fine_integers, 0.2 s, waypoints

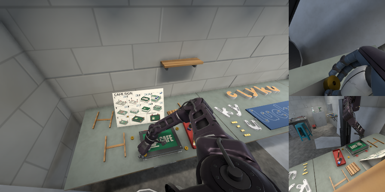R 327 -151 894, 0 -1 -100, -27 96 0, 19, tips 12 23 104, 21 54 105, 5 55 104, -8 34 50, -18 34 45. Base. Head -28 42. Camera 125 -43 1606, 66 -34 -67, -47 -89 0
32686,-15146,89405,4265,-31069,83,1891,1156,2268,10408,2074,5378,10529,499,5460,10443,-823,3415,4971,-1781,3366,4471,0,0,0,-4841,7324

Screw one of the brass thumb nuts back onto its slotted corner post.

32780,-14969,89405,-9075,-30075,-89,459,1414,3424,10100,1942,4845,10379,503,5150,10319,-822,3551,4761,-1781,3460,4285,32,45,0,-4833,7328
